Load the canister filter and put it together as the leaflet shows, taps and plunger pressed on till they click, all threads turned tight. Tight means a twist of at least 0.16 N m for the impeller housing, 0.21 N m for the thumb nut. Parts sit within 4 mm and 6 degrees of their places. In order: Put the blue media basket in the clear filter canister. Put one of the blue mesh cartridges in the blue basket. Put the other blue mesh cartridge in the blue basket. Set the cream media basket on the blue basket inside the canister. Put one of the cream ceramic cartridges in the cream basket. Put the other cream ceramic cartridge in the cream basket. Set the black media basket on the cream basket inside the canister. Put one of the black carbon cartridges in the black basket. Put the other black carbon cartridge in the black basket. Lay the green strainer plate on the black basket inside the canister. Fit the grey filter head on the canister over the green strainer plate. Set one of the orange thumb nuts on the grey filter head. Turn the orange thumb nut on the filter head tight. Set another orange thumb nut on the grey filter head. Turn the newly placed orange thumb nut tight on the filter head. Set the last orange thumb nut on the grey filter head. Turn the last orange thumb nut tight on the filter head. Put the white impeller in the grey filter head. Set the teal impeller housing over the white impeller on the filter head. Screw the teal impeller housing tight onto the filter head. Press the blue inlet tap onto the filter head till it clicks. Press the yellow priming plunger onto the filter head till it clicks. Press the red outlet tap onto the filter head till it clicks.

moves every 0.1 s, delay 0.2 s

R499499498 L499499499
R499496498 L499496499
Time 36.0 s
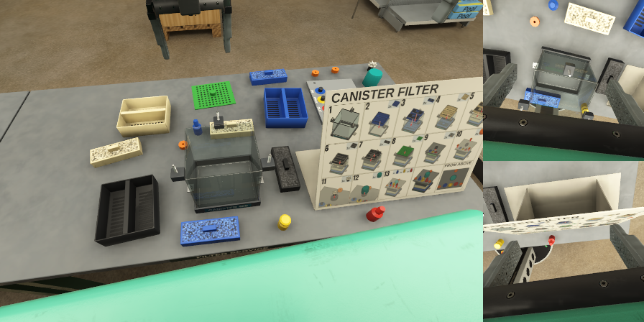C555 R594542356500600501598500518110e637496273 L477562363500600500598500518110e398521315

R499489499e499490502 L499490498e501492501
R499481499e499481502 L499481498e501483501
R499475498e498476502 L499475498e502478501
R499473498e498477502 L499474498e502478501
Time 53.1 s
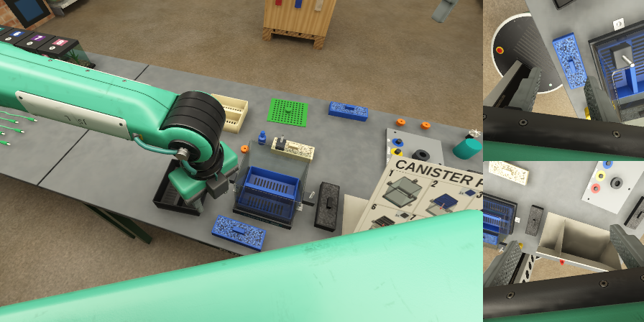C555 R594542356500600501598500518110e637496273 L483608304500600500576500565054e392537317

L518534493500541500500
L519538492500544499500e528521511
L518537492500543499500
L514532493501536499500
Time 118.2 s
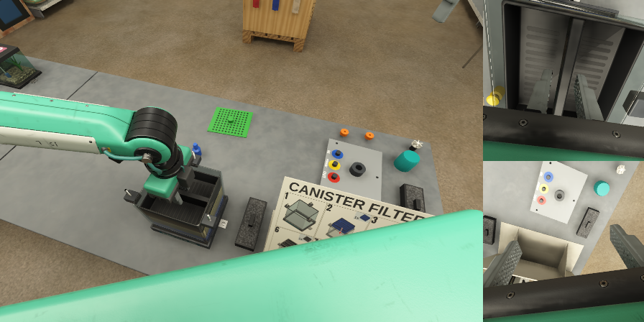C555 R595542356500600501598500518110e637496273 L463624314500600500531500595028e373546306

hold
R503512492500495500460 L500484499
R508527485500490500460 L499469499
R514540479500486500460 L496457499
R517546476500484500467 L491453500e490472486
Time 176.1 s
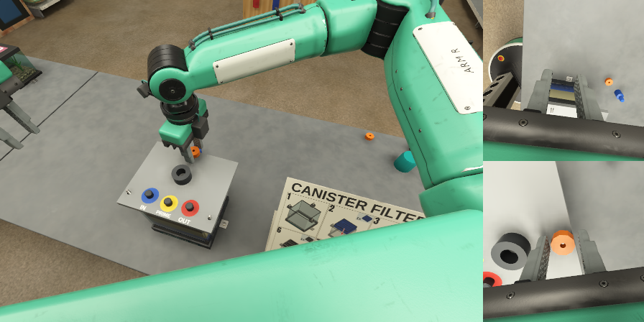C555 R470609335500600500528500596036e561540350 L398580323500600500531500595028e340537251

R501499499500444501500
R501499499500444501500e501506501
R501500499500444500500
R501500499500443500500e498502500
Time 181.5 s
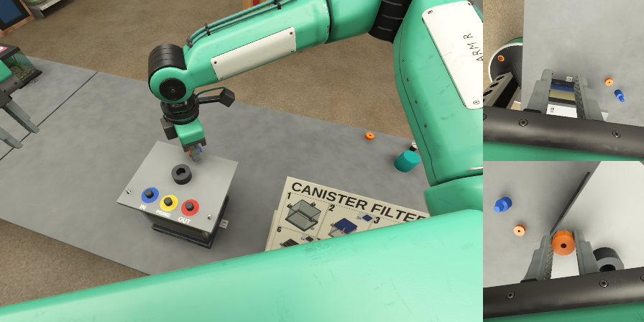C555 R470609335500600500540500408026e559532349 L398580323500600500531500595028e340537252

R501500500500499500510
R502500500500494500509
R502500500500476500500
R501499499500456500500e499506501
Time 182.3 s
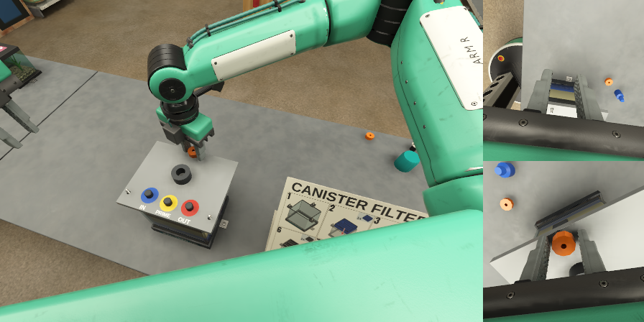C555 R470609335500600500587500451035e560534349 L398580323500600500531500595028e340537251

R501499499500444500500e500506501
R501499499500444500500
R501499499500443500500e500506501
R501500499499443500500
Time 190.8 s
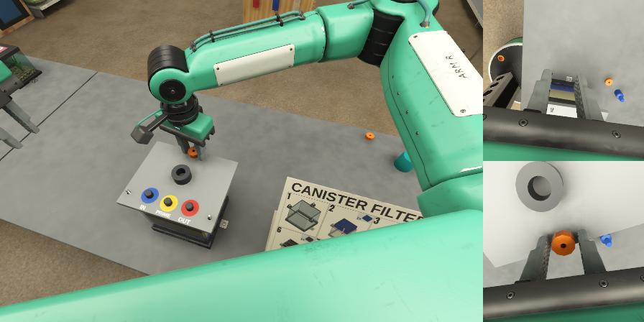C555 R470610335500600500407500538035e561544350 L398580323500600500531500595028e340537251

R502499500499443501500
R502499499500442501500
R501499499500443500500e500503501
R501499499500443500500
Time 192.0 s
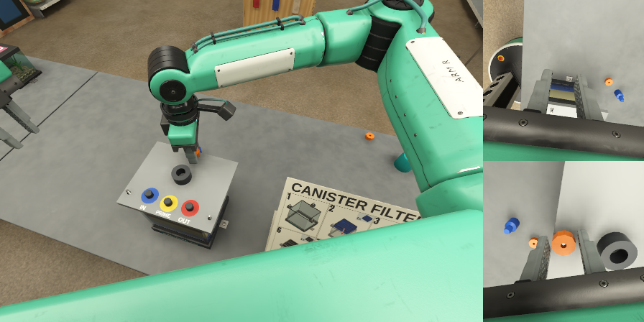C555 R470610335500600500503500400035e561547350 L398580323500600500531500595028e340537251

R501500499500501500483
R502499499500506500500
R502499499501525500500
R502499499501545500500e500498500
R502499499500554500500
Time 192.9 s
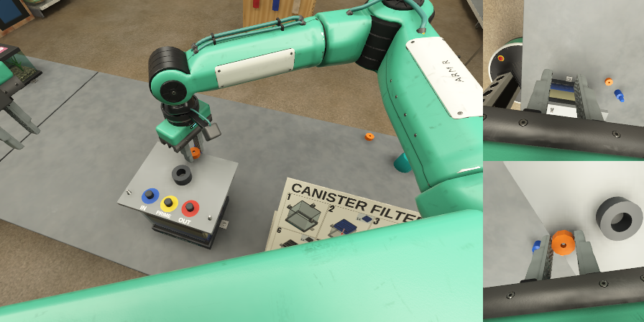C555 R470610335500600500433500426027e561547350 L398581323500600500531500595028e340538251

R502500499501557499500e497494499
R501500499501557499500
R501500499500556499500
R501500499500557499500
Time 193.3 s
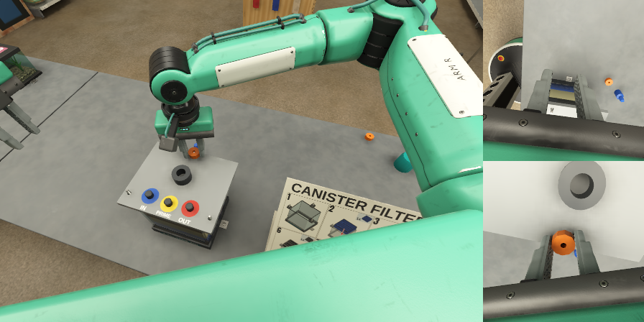C555 R470610335499600500400499502027e561544350 L398580323500600500531500595028e340537251

R501500499500556499500e498496500
R501500499500556499500
R501500499500557499500
R501500499500558499500e499497500
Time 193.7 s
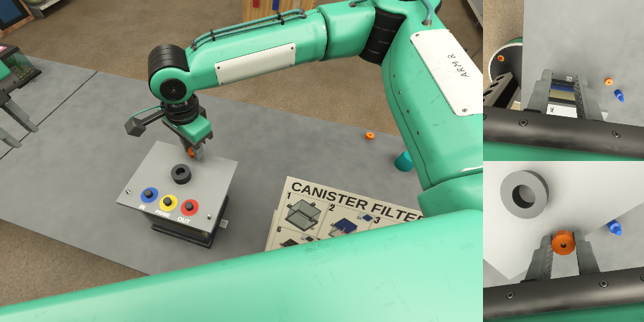C555 R470609335499600500434499575027e561543350 L398580323500600500531500595028e340537251

R501500499500557499500
R501500500500557499500e497493499
R501500500500557500500
R501500500501558500500
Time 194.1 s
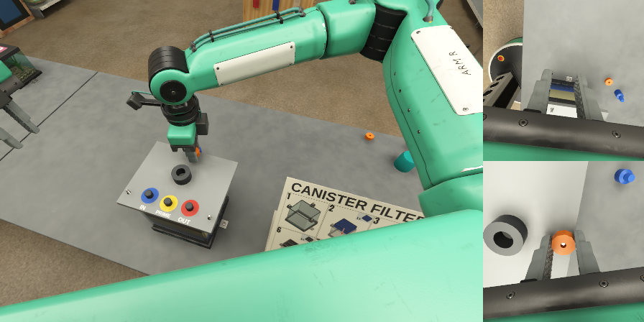C555 R470610335500600500512500599027e561542350 L398580323500600500531500595028e340537251

R501500500501557500500
R501500500501557500500e497493499
R501500500501556499500
R501500500501557499500
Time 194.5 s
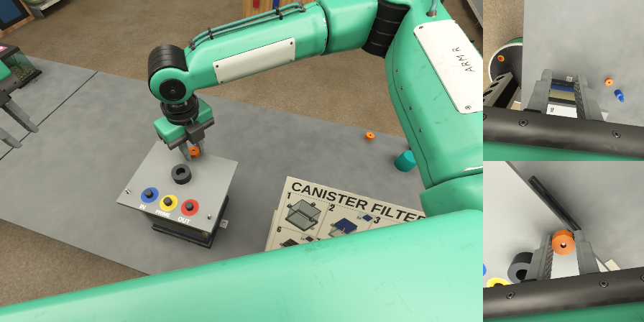C555 R470609335500600500582501557027e560539350 L398580323500600500531500595028e340537251

R502500500501557499500
R502500500501557499500e498493499
R502500500501557499500
R502500500501557499500e497493499
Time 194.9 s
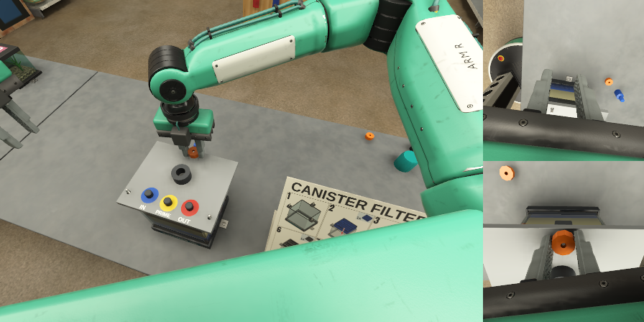C555 R470610335499600500597501477027e560537349 L398580323500600500531500595028e340537251

R502500500500554499500
R502500500500534499500
R502500500500512499500
hold
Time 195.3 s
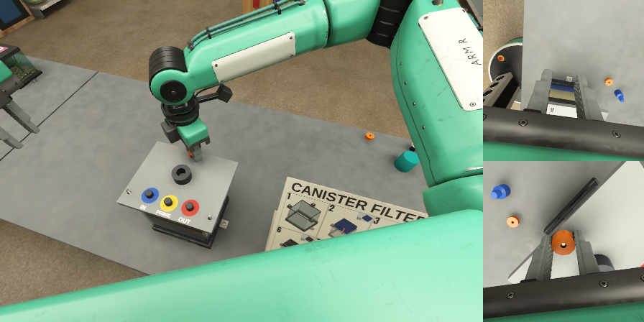C555 R470610335499600500549500413027e560534349 L398580323500600500531500595028e340537251

hold
R501499499500500500500
hold
hold
hold
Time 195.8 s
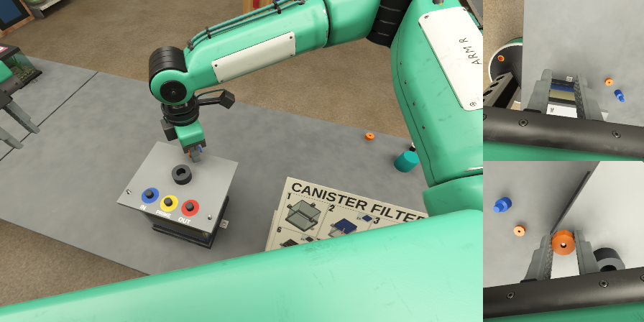C555 R470610335499600500539500408027e560534349 L398580323500600500531500595028e340537251

R502499500500499500510
R502500500500494499508
R502500499500475499500
R501499499500455500500
R501498499499445501500e501506501
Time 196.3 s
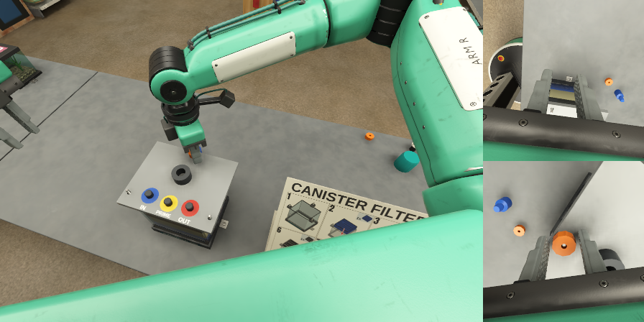C555 R470610335500600500542500409034e559534349 L398580323500600500531500595028e340537251

R501499499499442500500
R501499499500441500500
R501499499500441501500e501507501
R501499500499442501500
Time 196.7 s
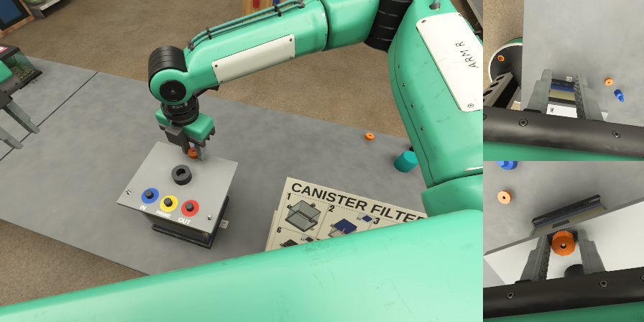C555 R470610335500600500593500462035e560537349 L398580323500600500531500595028e340537251

R502499499499442500500
R501500499500442500500e500506501
R501499499500442500500
R501499499500441500500e498503500
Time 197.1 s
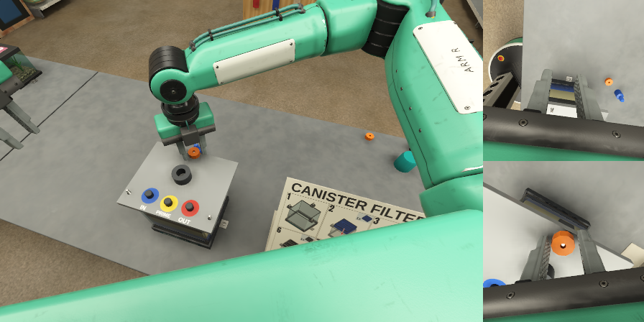C555 R470610335500600500589500546035e561540350 L398580323500600500531500595028e340537251

R501499499500441500500
R501499499500441500500
R501499499499445500500e501505501
R501500499499465500500
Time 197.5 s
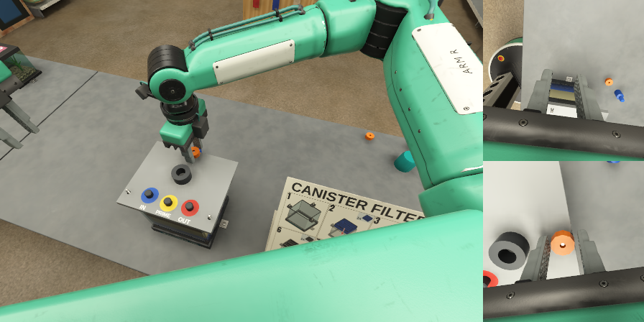C555 R470609335500600500523500597035e561541350 L398580323500600500531500595028e340537251

R501500499500486501500
hold
hold
R502499499500502500483
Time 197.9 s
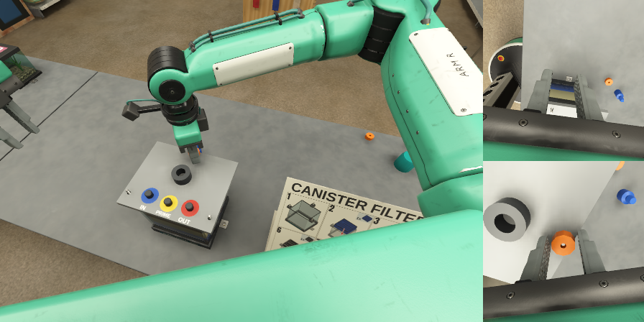C555 R470610335500600500470500595035e561543350 L398580323500600500531500595028e340537251

R501499499500506500500
R501499500500521500500
R501499499501536500500e499497500
R501499500501544499500
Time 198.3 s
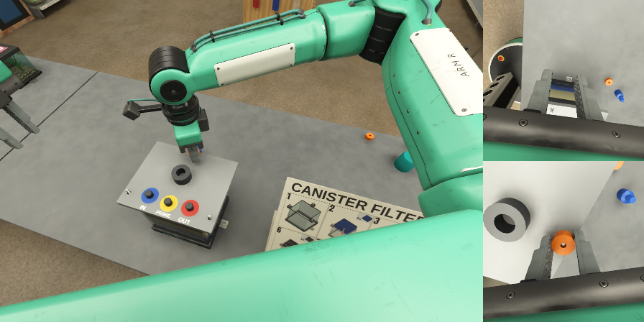C555 R470610335500600500474500596027e561543350 L398580323500600500531500595028e340537251

R501499500500547500500
R501499500500547500500e498495499
R501499500501546500500
R501499500501546500500
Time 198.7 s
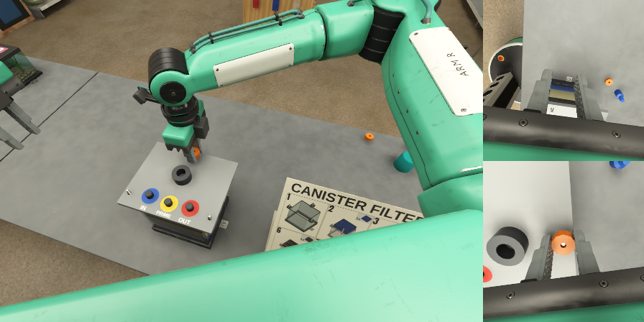C555 R470611335500600500532500595026e561542350 L398581323500600500531500595028e340538251

R501499500501545500500
R501499500501539500500
R501499500501532499500e499495500
R501499500501529499500
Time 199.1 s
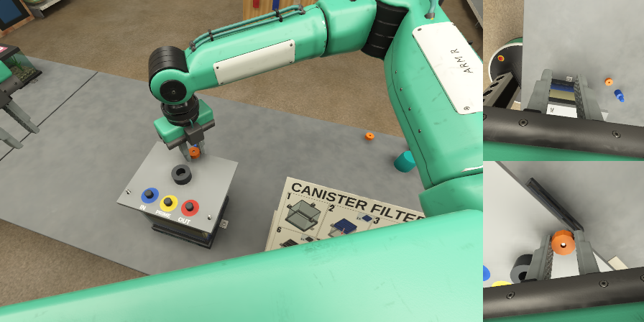C555 R470610335500600499585501553026e561540350 L398580323500600500531500595028e340537251

R501499500501528499500
R502499500501528499500
R502499500501527500500e499495499
R502499499500520500500
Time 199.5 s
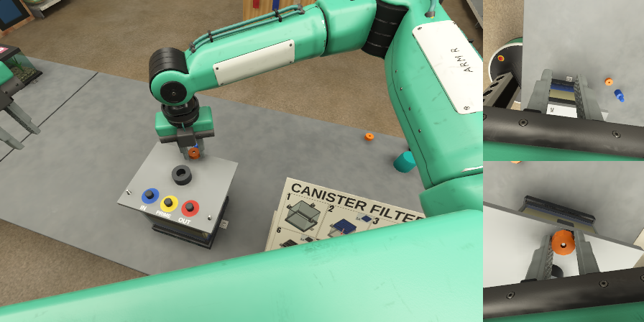C555 R470611335500600500599500511026e560540350 L398581323500600500531500595028e340538251

R502499499500513500500
R501499499500510500504
R501499499500510500500
R501499499500499500500
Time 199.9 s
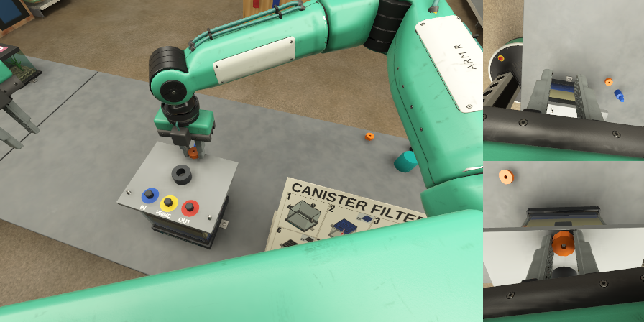C555 R470610335500600500598500481025e560538349 L398580323500600500531500595028e340537251

hold
hold
hold
hold
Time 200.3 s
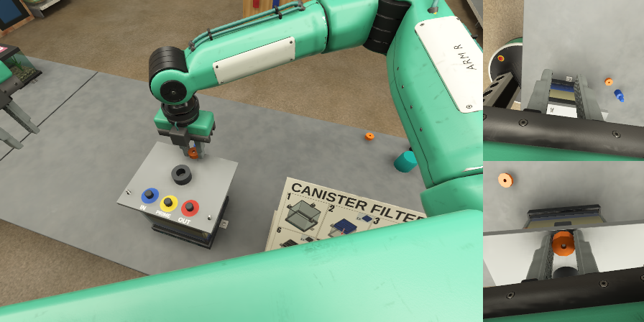C555 R470610335500600500597500478025e560538349 L398580323500600500531500595028e340537251

R501499499500504500500
R501499499500507500500
R501499499500507500500
hold
hold
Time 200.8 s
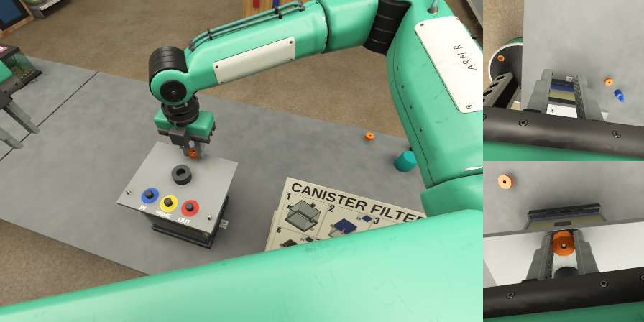C555 R470610335500600500597500474025e560538349 L398580323500600500531500595028e340537251

R501499499500501500513
hold
hold
hold
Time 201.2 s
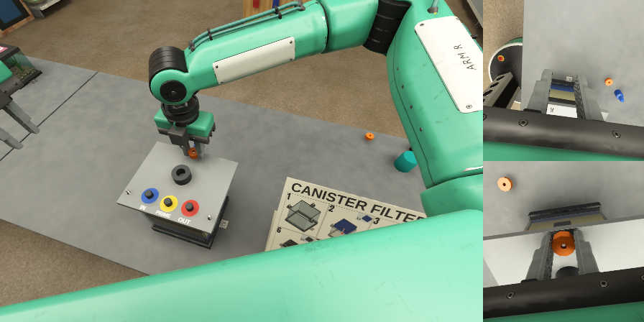C555 R470610335500600500596500471035e560538349 L398580323500600500531500595028e340537251

hold
hold
R502485499500500500508 L486499489
R504471500 L469499478
R514471503 L455498468
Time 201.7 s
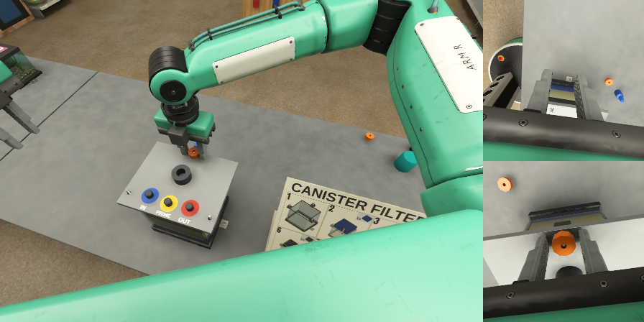C555 R470610335500600500596500471040e560538349 L397580323500600500531500595028e340537251

R528480508500498500500e529488496 L449498463
R544491515 L447498463
R556499520500497500500 L447498464
R560506520500497500500 L457499470
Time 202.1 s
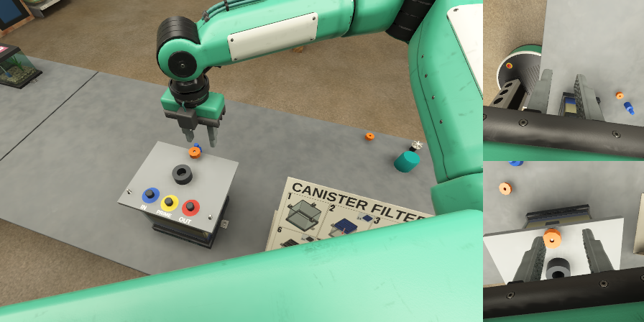C555 R478599338500600500596500472046e568532348 L377580310500600500531500595028e337545232

R560508521500497500500 L468499477
R558510520500497500500e555508482 L482499488
R557511520500497500500 L495499496
R558512520500498499500
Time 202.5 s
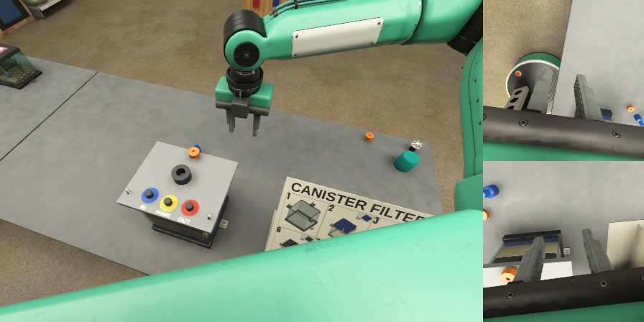C555 R503602347499600500597501476046e593535343 L359580298500600500531500595028e337552213

R559514519500498499500
R558514519500497500500
R558515519500497500500e540510471
R556515519500497500500e534508472
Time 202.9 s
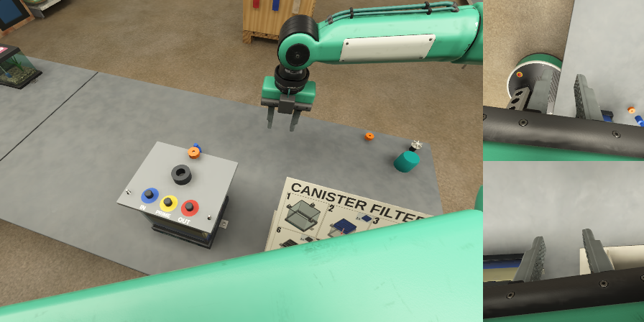C555 R528608355499600500598501480046e614540333 L359580298500600500531500595028e337552211

R556516520500497500500e530510473
R557517520500497499500e527511474
R558518520501498499500e523510475
R557518519501498500500e520508476
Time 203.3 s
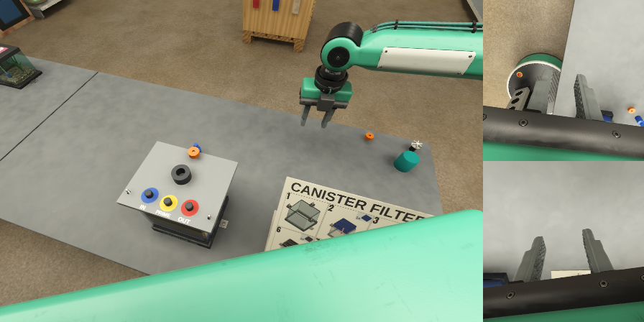C555 R552615364499600499599501485046e631545320 L358580298500600500531500595028e337553212

R556518519500497500500 L500499499
R555518519500497500500
R556520520501497499500
R555521519501497500500
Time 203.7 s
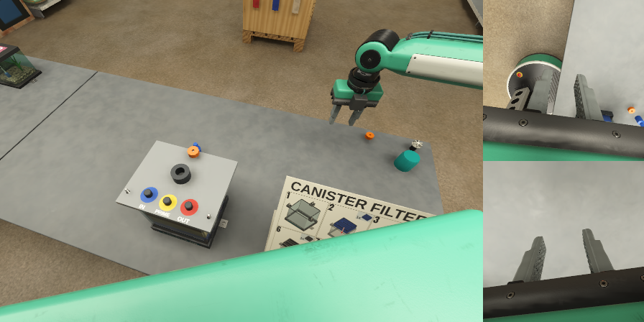C555 R576622372499600499599501489046e640548309 L358579298500600500531500595028e337552212

R554522518500498500500e505505493
R554523519500498500500e502504497
R550524518501498499500e500504501
R539524513501498499500
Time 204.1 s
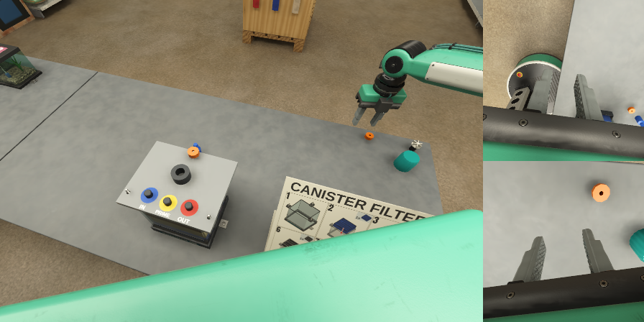C555 R600633381499600499600501492046e644552303 L358580298500600500531500595028e337553212

R524519509
R512512504
hold
hold
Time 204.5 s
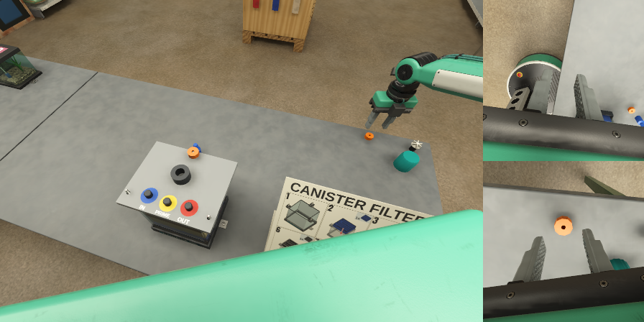C555 R615642386500600500600500495046e644554303 L358580298500600500531500595028e337552212

hold
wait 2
R499499499
hold
R499499499
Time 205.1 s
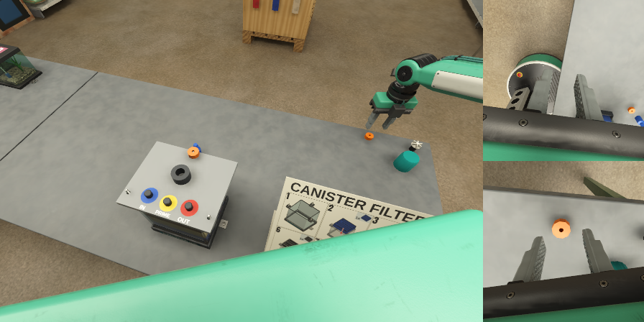C555 R615642386500600500600500495046e643555303 L358580298500600500531500595028e337552212

hold
hold
hold
R499513498
R498526496
